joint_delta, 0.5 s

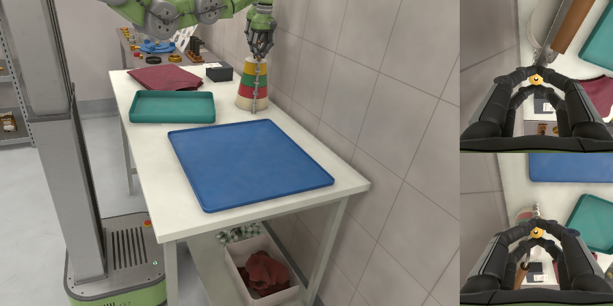R joints -25 52 33 23 127 139 -33, 631 58 258, 0 0 -100, -100 -8 0, 0, tips 19 -4 146, 18 6 146, -18 6 147, -18 -4 146. L joints 3 64 -3 56 110 159 111, 687 232 259, 0 0 -100, -100 -7 0, 0, tips 19 6 146, 18 -5 147, -18 -5 147, -18 5 147. Torso joints 793. Base. Camera 73 -1109 602, 31 79 -53, 94 -33 6

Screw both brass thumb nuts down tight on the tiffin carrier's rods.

R501517408604453562973500t500513494i500481490m500479489r500519491 L499469570449526471007501t500487493i500520489m500521489r500479488 B500500500
